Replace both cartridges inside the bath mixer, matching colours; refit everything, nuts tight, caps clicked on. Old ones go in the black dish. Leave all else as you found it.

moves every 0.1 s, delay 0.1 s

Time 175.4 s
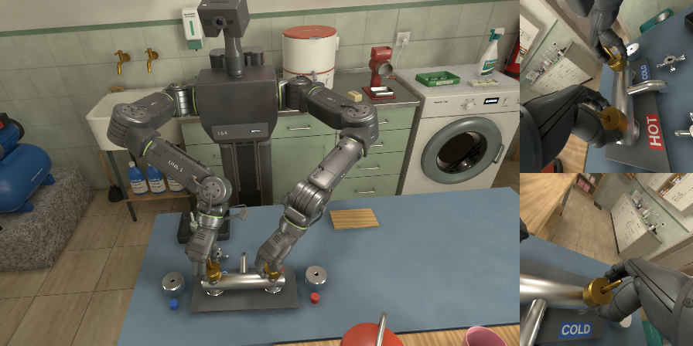C535 R461658379500600500458500409034t508515604i521564605m505560604r491536547l482535543e411586440 L500658379500600500583500556037t516486604i520436605m504437605r491464547l482465543e563599450

Lt498463486
Rt519535486i496479494 L500499502500501500500
R504499501500498500500 L500499502500505500500
R504499501500495500500 L500499502500510500500
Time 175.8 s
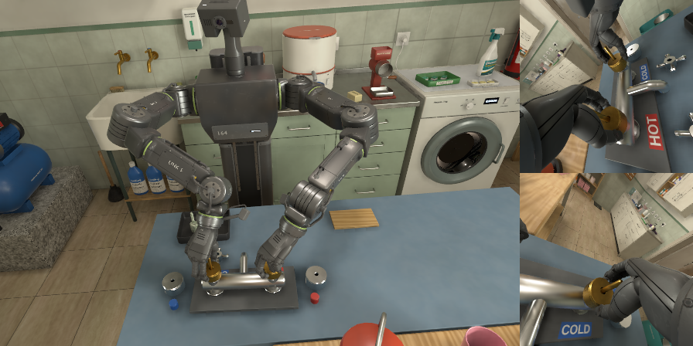C535 R461658379500600500458500409034t508515604i519564605m505560604r491536547l482535543e411586440 L500658379500600500583500556037t516486604i520436605m504437605r491464547l482465543e563599450

R504499501500492500500 L500500502500513500500t497463487m501517494
R504499500500491500500 L500500502500515500500
L500500502500515500500
Ri500480495m499490497 L501499502500514500500
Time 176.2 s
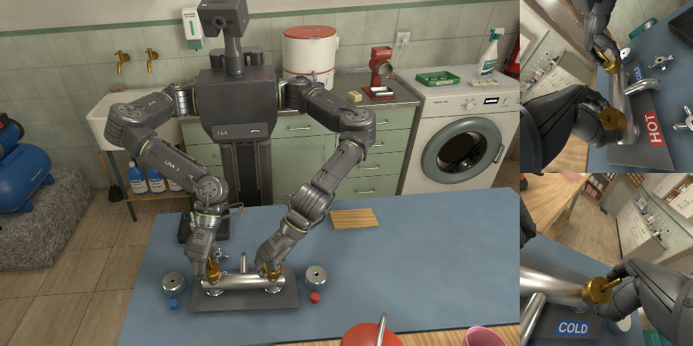C535 R460658380500600500467500406034t513515604i517564605m505559604r491536547l482535543e408586440 L500658380500600500591500542037t516487605i520437605m504437605r491464547l482465543e562602449

L501500501500511500500
Lt496463486i498519495
hold
R505499500
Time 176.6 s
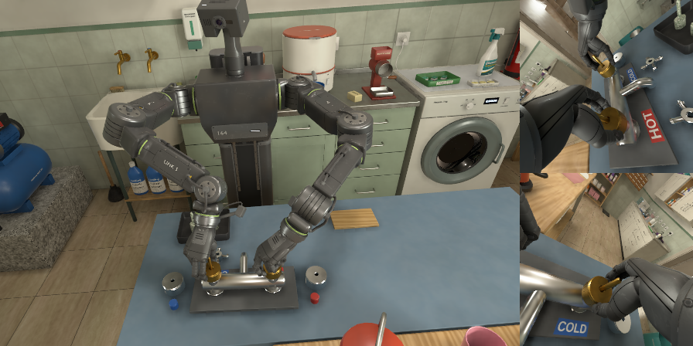C535 R460658380500600500468500405033t513516604i517564605m504558604r491536547l482535543e408586441 L500658380500600500594500535037t516487604i519437605m504438605r491464547l482465543e560604448

Rt513534486m501492497 Lt494463486
hold
Rt507518496i500489498m500496499
R506498500t500499500i499500500m499500500 Lt493463486
Ri500501500m500501500
R505498500t501499500i500501500m500501500
R505498500t502499500i500501500m500501500 Lt492463486i500519495
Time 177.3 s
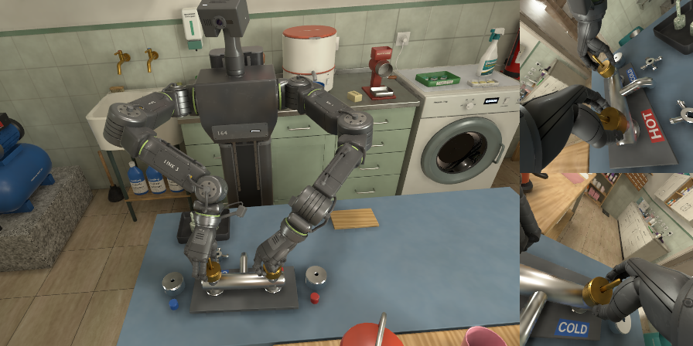C535 R461658380500600500468499405038t511513604i516566605m503560605r491536547l482535543e408586440 L500658380500600500594500535037t516487604i519437605m504437605r491464547l482465543e560604448

Rt501499500i500502500m500501500
R504499500t501494500i501507500m501507500r500500501l500500502
Ri502506500m502508500r500498505l500499503 Lt491463486i498518495
R503499500t500497500i503503500m502507500r500499504l501498505
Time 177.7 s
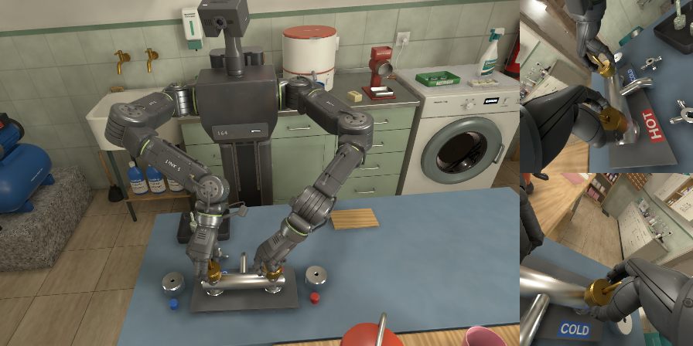C535 R462658379500600500468500405048t513509604i517571605m503566605r491536548l482535544e409586440 L500658380500600500594500535037t515487604i520437605m505437605r491464547l482465543e560604448

R502499500t500501500i502499500m502503500l500499503
R502499500500489500500i501497500m501500500r500500502l500500503e496498501
R502500500501471500500l500500502
R501500500501453500500m500499500r500500502
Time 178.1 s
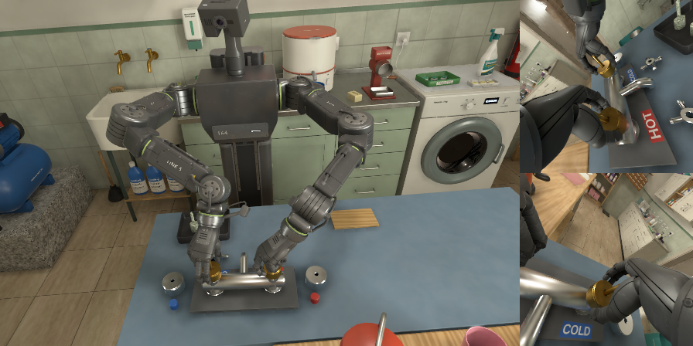C535 R463658379500600500473500404050t513509604i519571605m505571605r492534552l482533548e408586441 L500658380500600500594500535037t514486604i519437605m505437605r491464547l482465543e560604448

R501500500500443500500r500500502l500500501e466504509
R500500501500440500500 Le497497499
R500499501500441499500l501500501
R500499500500442499500r500500501 Lt491463485m501517494
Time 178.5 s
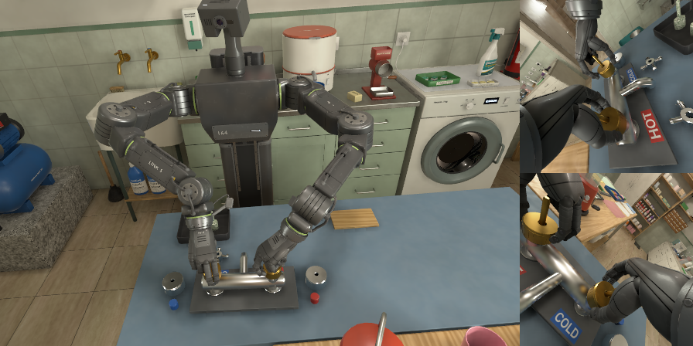C535 R463658379499600501535501406049t513509604i519570605m505570605r492534554l482533549e398587443 L500658380500600500594500535037t514486604i519437605m505437605r491464547l482465543e560603448

R500499499500442499500
R501499499499449498500
R501499500499465498500
R501499501
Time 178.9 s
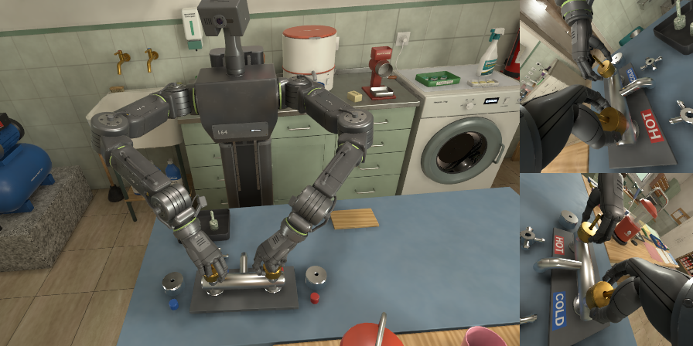C535 R463658379499600501583501444049t513508604i519570605m505570605r492534555l482533550e394598443 L500658380500600500594500535037t511487604i520437605m506437605r491464547l482465543e560602448

Lt501465487
L501499503500501500500t513471492i498519495
Rt499502500 Lt519479496i497519495m498516495
Rt499502501 Lt521478495
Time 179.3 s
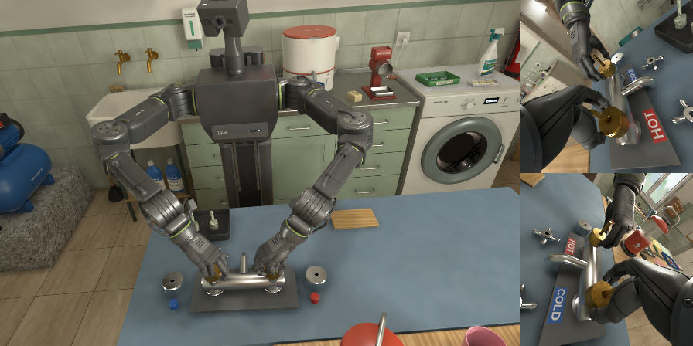C535 R463658378500600500588500452050t513508604i519570605m505570605r492534555l482533550e394599443 L499658379500600500594500534023t493475599i521439605m507439604r491464547l482465543e560603448

Rt499503501 Lt523477494m498516494
Lt524475493i497519494
R501498503 Lt525475492
Lt526474492i497520494
Lt528473491m498516493
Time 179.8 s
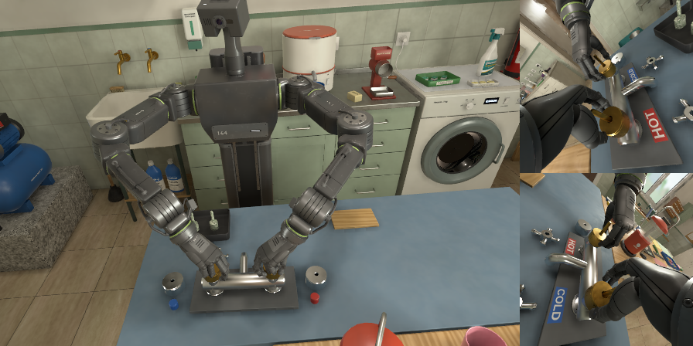C535 R463658379500600500588500452050t513508605i519570605m505570605r492534555l482533550e394599443 L499658378500600500594500533024t495476600i520439605m507440605r491464547l482465543e560602448

Rt500503499
Lt517474491i498517495m499514494
hold
Lt515478493i498515496m499511496
Rt500504500 Lt507491499i499506499m500505499
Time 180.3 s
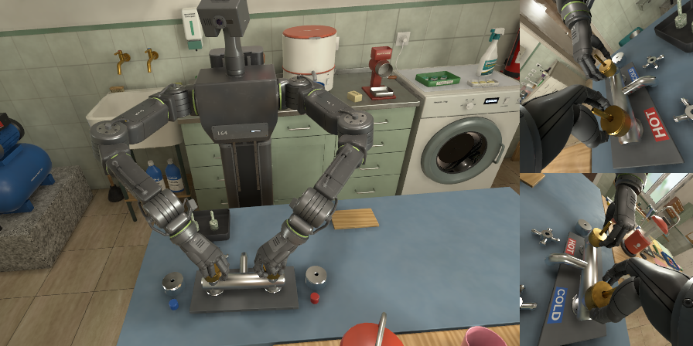C535 R463658379500600500588500452050t513508604i519570605m505570605r492534555l482533550e393598443 L500658378500600499594501534023t497475601i521438605m505441604r491464547l482465543e560602448

L501499507t501501500i499500500m501500500
L501498506t502502501i500499500m501499500
Rt500504500 Lt503503501i500499500m501499500
L501497504t503502501i500499500m500500499
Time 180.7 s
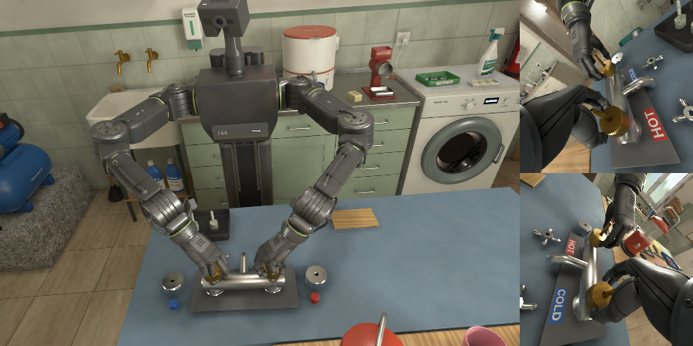C535 R463658379500600500588500452049t512509604i519570605m505570605r492534555l482533550e394599443 L500658379500600500594500534029t494478600i521435605m505437605r491464547l482465543e560602448

L501495503t504504501i500497500m500499499
L501488503500499500500t512514503i499491500m500492500r500500503l500500502
R501499501 L501480502500497500500t515521503i499486500m500485500r500502505l500502504
Rt501504500 L500471502500494500500t514519502i499487500m500484500r500502506l501503504
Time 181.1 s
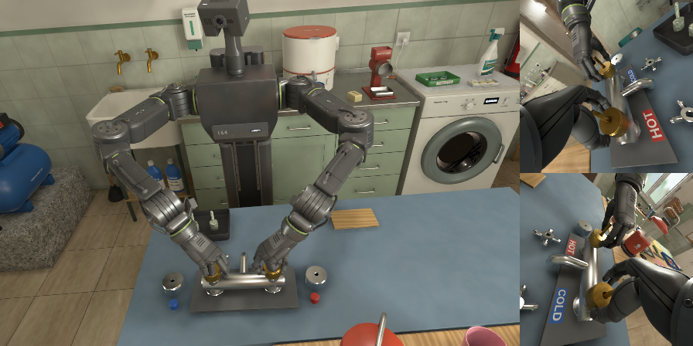C535 R463658379500600500588500452049t512509604i519570605m505570605r492534555l482533550e394599443 L500656380500600500594500534046t502488603i520428606m505431605r492464549l482465544e561601449

L500465501500492500500t507509501i500494500m500493500r500501503l501502504
L500466501500491500500i500501499r500500502l500500502
L500471501500490500500t501499500m500502500r500500502l500500501
Rt501504500 L501480501500491500500i500501500l500500502
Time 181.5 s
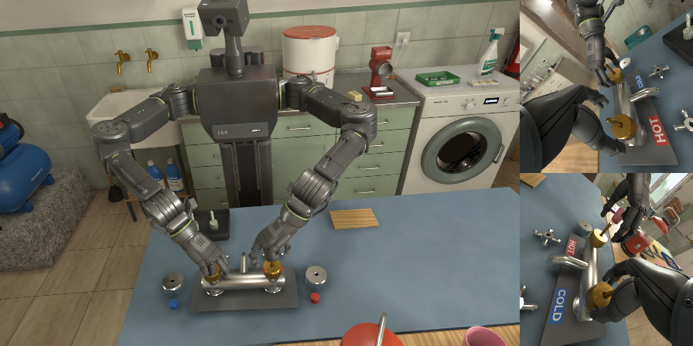C535 R463658379500600500588500452049t512509604i519570605m505570605r492534555l482533550e394599443 L500645380500600500591500542068t512501604i520421605m505420605r492465553l482467548e563594450

L501487501500492500500
L500492501r500501501
L500496502
Rt501504500 L500498502500499500500
